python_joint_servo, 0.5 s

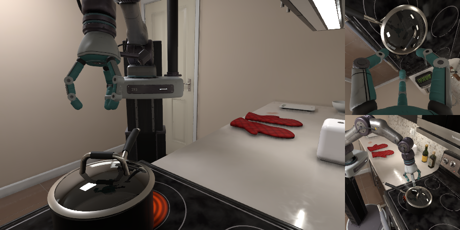R joints 5 48 68 50 5, 573 -46 252, 24 -2 -97, 96 -17 24, 60, tips 0 -37 123, 32 18 123, -32 18 123. Torso joints 833. Camera 956 59 320, -97 8 -24, 8 100 -1
arm.servo_j([0.092, 0.842, 1.185, 0.871, 0.080])
arm.gripper.move(0.060)
arm.move_thumb(0.000, -0.037, 0.123)
arm.move_index(0.032, 0.018, 0.123)
arm.move_middle(-0.032, 0.018, 0.123)
torso.move(0.833)

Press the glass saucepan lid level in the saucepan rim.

finish()
